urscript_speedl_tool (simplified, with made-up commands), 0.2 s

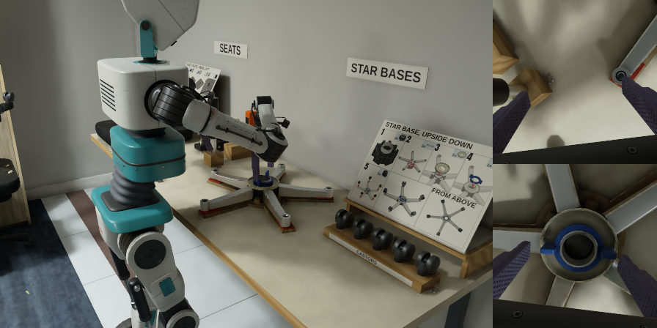R 74 574 1459, 3 100 4, -46 5 -89, 122. L -153 522 1678, 32 92 24, 11 22 -97, 128. Base. Camera 692, 0 35 94, 100 -1 0

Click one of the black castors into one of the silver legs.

right: speedl(in_tool([-0.059, -0.083, -0.139, 1.08, 0.01, 0.00]), a=5)
right: rq_move(12)
left: speedl(in_tool([0.000, 0.000, 0.000, 0.00, 0.00, 0.00]), a=5)
left: rq_move(0)
set_base([0.000, 0.000, 0.00])
